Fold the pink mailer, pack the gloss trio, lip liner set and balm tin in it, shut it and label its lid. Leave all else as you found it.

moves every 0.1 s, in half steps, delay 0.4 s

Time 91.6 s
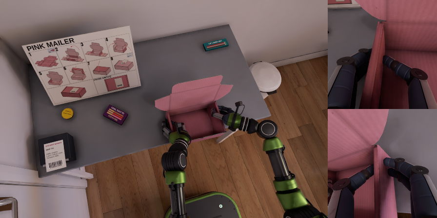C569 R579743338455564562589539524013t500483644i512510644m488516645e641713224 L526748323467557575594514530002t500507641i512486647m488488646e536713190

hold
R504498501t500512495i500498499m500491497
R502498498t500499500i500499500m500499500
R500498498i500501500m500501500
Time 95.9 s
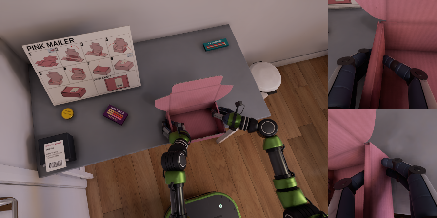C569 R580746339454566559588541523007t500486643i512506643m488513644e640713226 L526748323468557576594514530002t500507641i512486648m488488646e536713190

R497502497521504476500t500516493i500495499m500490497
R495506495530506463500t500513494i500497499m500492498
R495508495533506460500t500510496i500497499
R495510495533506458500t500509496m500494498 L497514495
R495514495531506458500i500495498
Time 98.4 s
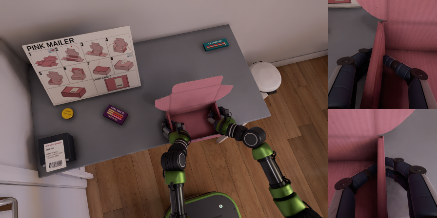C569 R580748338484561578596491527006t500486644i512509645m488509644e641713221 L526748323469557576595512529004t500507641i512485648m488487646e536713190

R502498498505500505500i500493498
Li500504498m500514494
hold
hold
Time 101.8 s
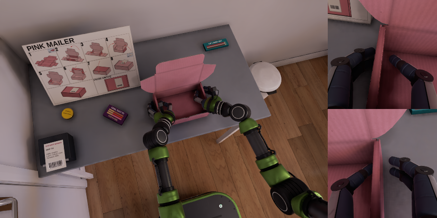C569 R564747363474558578595500532026t500478646i512521646m488521646e630708246 L511747345473558577594500533025t500522645i512479647m488479647e530710212

R501500496 L503500497
R504500493 L503500495 B502501500
R506500491 L506500491 B504501500
R506502489 L506500489 B505502500
R508502490500498500500 L508500490 B506502500
R509500486 L509498486 B507503500
R512500482 L512500484 B508503500
R512500480 L512500482 B508503500
R515500479 L515500479 B510503499
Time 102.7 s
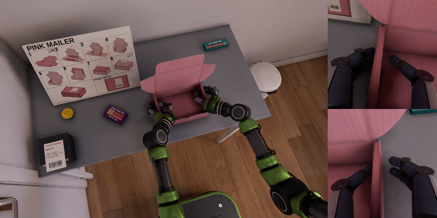C569 R564747363474558578595500532026t500478646i512521646m488521646e630709246 L511747345473558577594500533025t500522645i512479647m488479647e530710212

R517500477 L515498477 B511504499
R519500476 L518500475 B512504500
R518500473 L518500473 B512504500
R520498472 L520498472 B513504500
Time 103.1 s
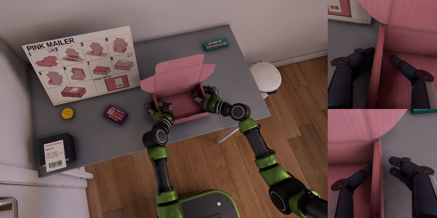C569 R564747363474558577595500533026t500478646i512521646m488521646e629710246 L511747345473558577594500533025t500522645i512479647m488479647e528711212

R521498470 L523498470 B514505499
R523500468 L523498468 B515506499
R521500468 L523500468 B515506499
R523500466 L523500466 B516506500
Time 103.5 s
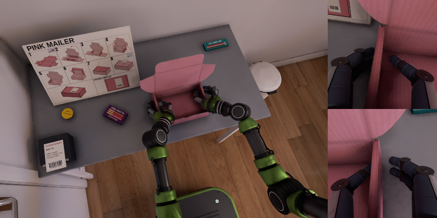C569 R564747363474558577595500532026t500478646i512521646m488521646e628711246 L511747346473558577595500533025t500522645i512479647m488479647e527712212

R524498464 L526500465 B516505500
R526498465 L526498463 B516506500
R526500465 L526500463 B516506500
R526498463 L526498463 B517506499
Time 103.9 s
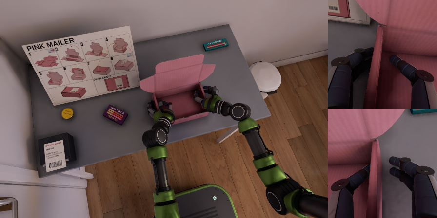C569 R564747364474558577595500532026t500478646i512521646m488521646e627712246 L511747346474558577595500532025t500522645i512479647m488479647e525713212

R527500461 L526500463 B518506499
R526500463 L528498463 B518506500
R526500463 L526500463 B517506500
R526498463 L526498463 B516506500
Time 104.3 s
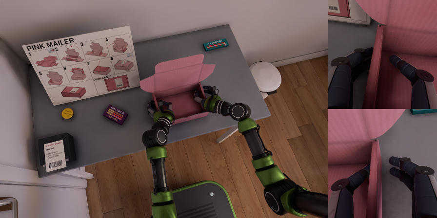C569 R564747364474558577595500532026t500478646i512521646m488521646e625713245 L511747346474558577595500532026t500522645i512479647m488478647e522713212

R526498463 L526498463 B516506499
R526498463 L526498463 B517506499
R524500464 L524500464 B517506499
R523500466 L525500466 B516506500
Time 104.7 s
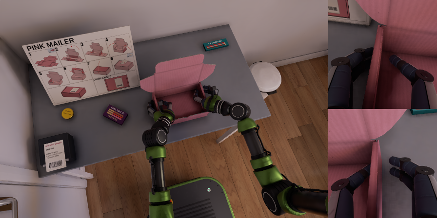C569 R564747364474558577595500532026t500478646i512521646m488521646e624713245 L511747346474558577595500532026t500522645i512479647m488478647e518713212

R523500468 L523500468 B515505500
R523498468 L523498468 B514505500
R523498468 L523498468 B514505500
R521498470 L521498470 B513505500
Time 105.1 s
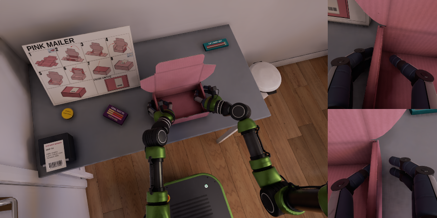C569 R565747364474558577595500532026t500478646i512521646m488521646e621713244 L511747346474558577595500532026t500522645i512479647m488478647e514713211

R520500471 L520500471 B512504499
R517500475 L518498473 B511504499
R517498475 L517498475 B511504500
R515498477 L515498477 B510504500
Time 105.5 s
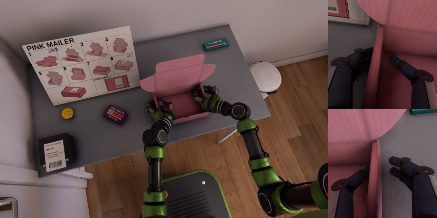C569 R565747364474558577595500532026t500478646i512521646m488521646e619713243 L511747347474558577595500532026t500522645i512479647m488478647e510713211

R514498480 L514500480 B509503500
R512498482 L512498482 B507502500
R511500484 L511500484 B506502500
R511500486 L511498486 B505502500
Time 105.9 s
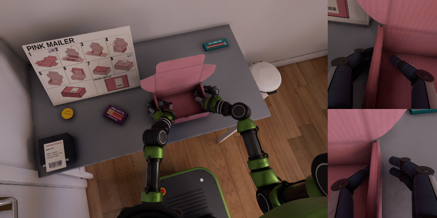C569 R565747364474558577595500532026t500478646i512521646m488521646e617712243 L512747346474558577595500532026t500522645i512479647m488478647e507712211

R508498489 L508498489 B505502500
R506498491 L506498491
B502501499
hold
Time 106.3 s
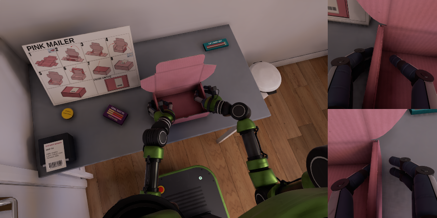C569 R565747364474558577595500532026t500478646i512521646m488521646e616712242 L512747346474558577595500532026t500522645i512479647m488478647e504712211

hold
L500500498
hold
hold
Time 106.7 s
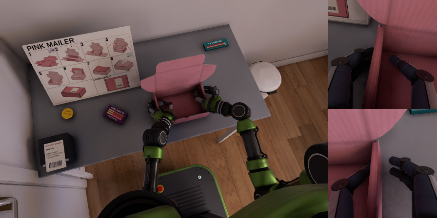C569 R565747364474558578595500532026t500478646i512521646m488521646e615711242 L512747346474558577595500532026t500522645i512479647m488478647e503711211

R500466498 L500466498
R500432498t500496500i500505500m500505500 L500432498t500504500i500496499m500497499
R502406498t500487500i500513500m500513500 L500404498t500513500i500488499m500488499
R509402498t500480500i500520500m500520500 L495400495t500520500i500480500m500480500
R533414497 L475412483t500524500i500476500m500476500
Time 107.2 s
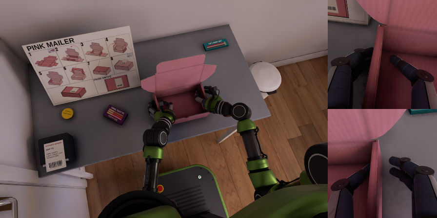C569 R565747364474558578595500532026t500478646i512521646m488521646e615711242 L512747346474558578595500532026t500522645i512479647m488478647e503711211

R562430494m500510500 L447430467
R600458492 L417456448495494497500
R624480490 L393478435486486491500
R639498499496504499500 L379494431470468478500
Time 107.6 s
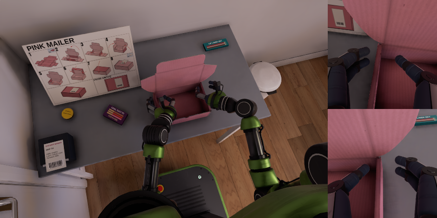C569 R566733363474558578595500532055t500463646i512535647m488535647e615711242 L512733346474558578595500531054t500537646i512465647m488465647e503711212

R635506519490510500500 L372502435454448466500
R608512561469532502500 L365508450442432456500
R572512600446554505500 L361516470437422450500
R526510632431574509500 L364526499439416449500
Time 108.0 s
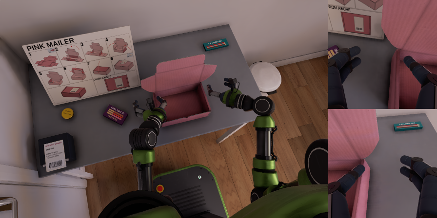C569 R582726362474558577595500532067t500458646i512541646m488541646e611711240 L498726338473562574594499535080t500550645i512452646m488452646e507710207

R493506647428584512500 L375536524444418452500
R472502649432590515500 L404550532458436463500
R466500650437592518500 L438558526474458476500
R464498650443594519500 L469546512486480489500
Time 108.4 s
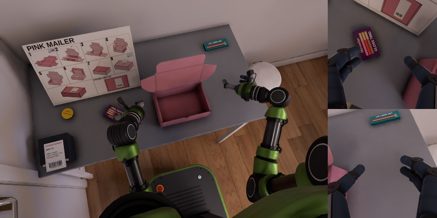C569 R599728372486571569599506513067t500458646i512541646m488541646e608713251 L477728329471587541574493567081t500550645i512452646m488451646e509712217

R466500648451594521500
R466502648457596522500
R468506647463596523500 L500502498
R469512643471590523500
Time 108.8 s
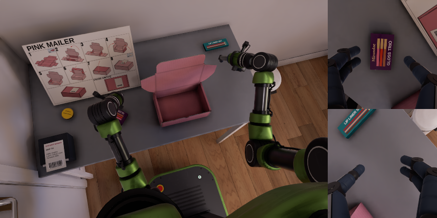C569 R596730396506593537592509462067t500458646i512541646m488541646e611711283 L462737333481598511547499588081t500550645i512452646m488451646e501713238

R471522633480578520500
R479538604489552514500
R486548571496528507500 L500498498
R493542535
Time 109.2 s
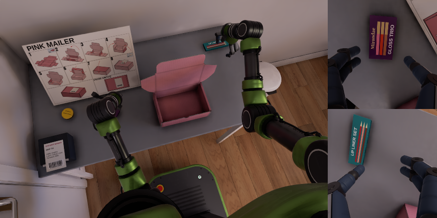C569 R591731420506599508558503418067t500458646i512541646m488541646e606698313 L461739333482598509545500589081t500550645i512452646m488451646e500713240

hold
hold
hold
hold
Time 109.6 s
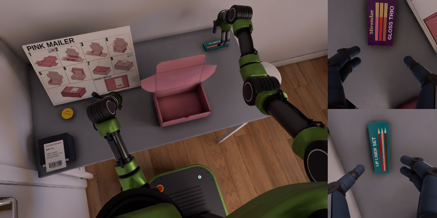C569 R587737437500600499532499405067t500458646i512541646m488541646e603680333 L461739333482598509545500589081t500550645i512452646m488451646e500713239

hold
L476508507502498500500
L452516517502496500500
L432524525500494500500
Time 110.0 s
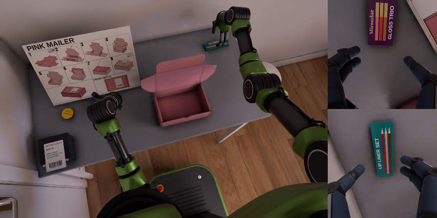C569 R587740438500600500531500405067t500458646i512541646m488541646e602678335 L461739333482598509545500589081t500550645i512452646m488451646e500713239

L427526526500494500500
L432526525500494500500
L441526519
L463528513
L481530504t500496500i500505500m500505500
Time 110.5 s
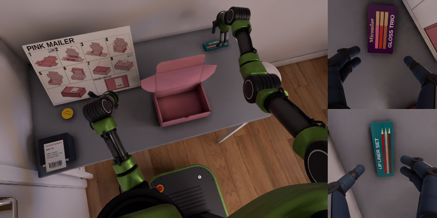C569 R587740438500600500531500405067t500458646i512541646m488541646e602678335 L455741336482598509543500590081t500550645i512452646m488451646e498713242

L494528501t500495500
L498522500t500495500i500505500m500505500
L500514498t500495500i500505500m500505500
Lt500495500i500505500m500505500
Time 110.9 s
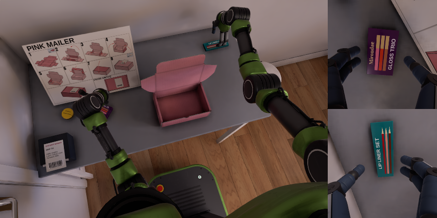C569 R587740438500600500531500405067t500458646i512541646m488541646e602678335 L445746339482598508541500591081t500550645i512452646m488451646e494711248

Lt500495500i500505500m500505500
Lt500495500i500505500m500505500
Lt500495500i500505500m500505500
Lt500495500i500505500m500505500
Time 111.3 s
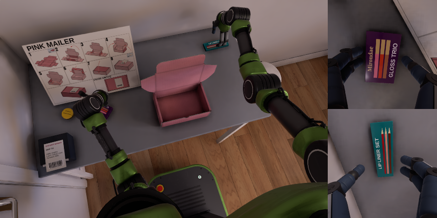C569 R587740438500600500531500405067t500458646i512541646m488541646e602678335 L444750340482598508541500591070t500545645i512457646m488457646e494711247

Lt500495500i500505500m500505500
Lt500497500i500502500m500502500
Lt500492498i500505499m500505499
Lt500487498i500509499m500509499
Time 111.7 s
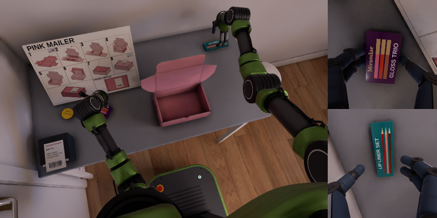C569 R587740438500600500531500405067t500458646i512541646m488541646e602678335 L444750340481598509541500591058t500538645i512463646m488463646e494711247

Lt500486497i500510498m500510498
Li500512498m500512498
L502480498
L505446497
L520412492500502500500t500487498
L543392480500508500500
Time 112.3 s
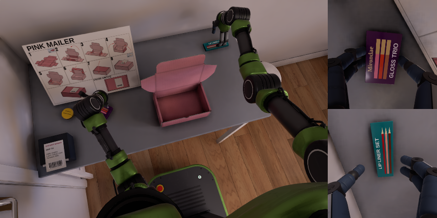C569 R587740438500600500531500405067t500458646i512541646m488541646e602678335 L444751340481598509541500591054t500536645i512464646m488464646e494711247

L574396466500516500500
L601416453500526500500
L624442450498534500500
L638462452498538500500
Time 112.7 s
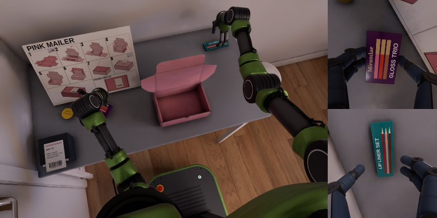C569 R587740438500600500531500405067t500458646i512541646m488541646e602678335 L446742339481598509542500591054t500536645i512464646m488464646e494711248

L646474464498538500500
L649480479498538500500
L651486498498538498500
L652488514500540498500
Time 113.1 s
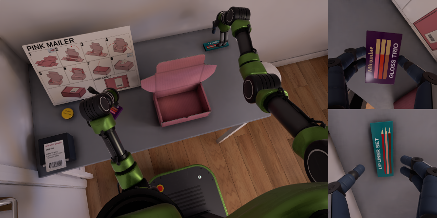C569 R587740438500600500531500405067t500458646i512541646m488541646e602678335 L462729333482598512554500584054t500536645i512464646m488464646e497712244

L652492527500540498500
L650492534500540498500
L649494538500536498500
L649494540500534498500
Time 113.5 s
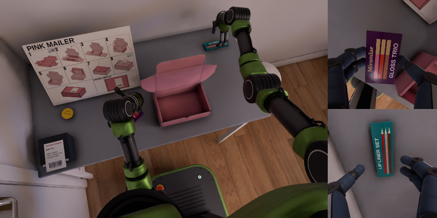C569 R587740438500600500531500405067t500458646i512541646m488541646e602678335 L486725330484598514571501571054t500536645i512464646m488464646e502713237

L647502538500526498500
L645514538500518498500
L630544534
L605578527
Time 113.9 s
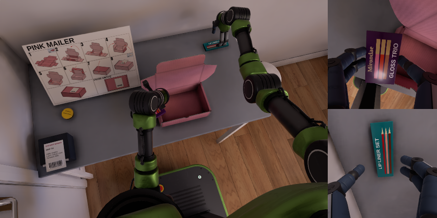C569 R587740438500600500531500405067t500458646i512541646m488541646e602678335 L510724336488598517584501554054t500536645i512464646m488464646e504713241

L570604516
L537612508
L516598501
L504570499
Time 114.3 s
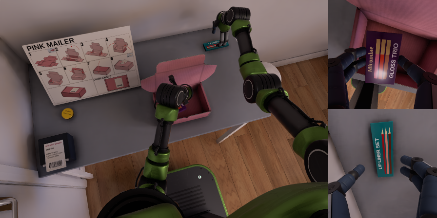C569 R587740438500600500531500405067t500458646i512541646m488541646e602678335 L533728342489598518589501546054t500536645i512464646m488464646e507712248

L500544498500500498500
L500528498
L498520498t500494499i500506499m500506499
L498512498t500501500i500501500m500501500
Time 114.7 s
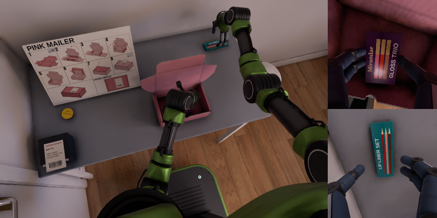C569 R587740438500600500531500405067t500458646i512541646m488541646e602678335 L540744344490598518589501546054t500536645i512464646m488464646e508712245

Lt500501500i500498500m500498500
Lt500502500i500497500m500497500
Lt500503500i500496500m500496500
Lt500507500i500494500m500494500
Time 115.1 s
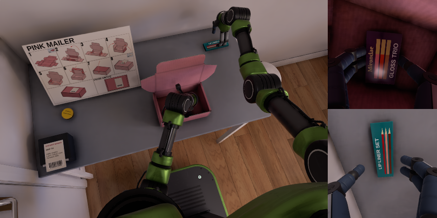C569 R587740438500600500531500405067t500458646i512541646m488541646e602678335 L540749344490598518589500546055t500536645i512464646m488464646e508713244

hold
Lt500504500
hold
hold
hold
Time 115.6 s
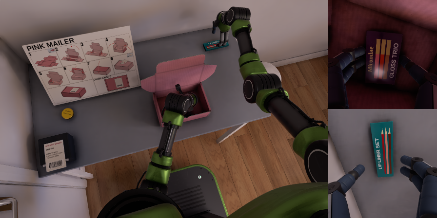C569 R587740438500600500531500405067t500458646i512541646m488541646e602678335 L540750344490598518589500546064t500541645i512460646m488460646e508713244

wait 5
R509522496500502500500 L498466498t500502500i500498500m500498500
R517544495 L496430497
R518556493 L487394495
R511550496500502500500t500504500i500496500m500496500 L473382491
R503538496t500505500i500495500m500495500 L442392482
R500528498t500505500i500495500m500495500 L410414472
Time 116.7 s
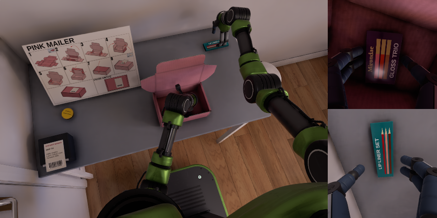C569 R587740438500600500531500405067t500458646i512541646m488541646e602678335 L540749344490598518589500546071t500545645i512456646m488456646e508713244

R499516496t500505500i500495500m500495500 L382448466
Rt500505500i500495500m500495500 L369476461
Rt500505500i500495500m500495500 L364496458498496502500
Rt500505500i500495500m500495500 L362502458495492503500
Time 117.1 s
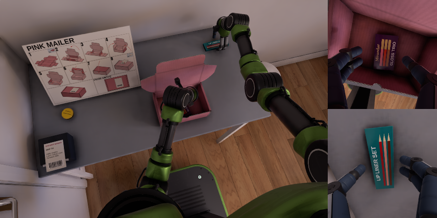C569 R589749437500600500530500405062t500460646i512539646m488539646e603677336 L536732343491598519589500546074t500546645i512455646m488455646e508712247

Rt500505500i500495500m500495500 L361506460493488505500
Rt500505500i500495500m500495500 L361506462493486505500
Rt500506500i500495500m500495500 L360506464493484505500
Rt500503499i500499500m500498500 L360506466493484503500
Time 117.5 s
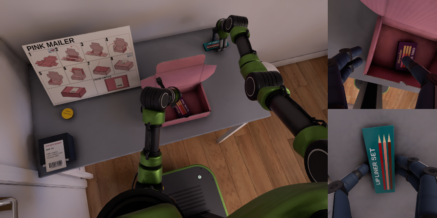C569 R589751437500600500530500405050t500466646i512533646m488533647e603676336 L516725338491598518589500546074t500546645i512455646m488455646e505713243

Rt500507498i500495499m500495499 L359508472493484503500
Rt500512496i500491498m500491498 L357508479494486501500
Rt500513496i500490497m500490497 L355508489496486501500
Rt500513496i500489497m500489497 L355508499496486499500
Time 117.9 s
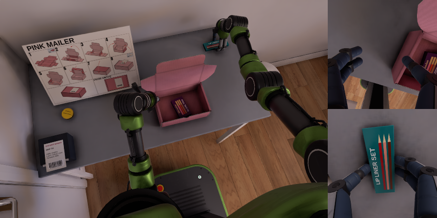C569 R589751437500600500530500405042t500470646i512529647m488529647e603676336 L493726331488598515585503552074t500546645i512455646m488455646e502713240

L356508506496486497500
L355508510498486498500
Rt500512497 L355508510500488498500
L357508510500488498500
